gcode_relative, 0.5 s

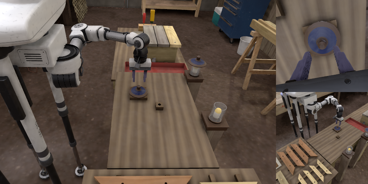R 561 190 107, 1 0 -100, -100 0 -1, 47. Base. Camera 481 -674 720, 7 77 -63, 100 -5 5

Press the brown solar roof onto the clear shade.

G91 G1 X-0.6 Y-1.8 Z-25.4
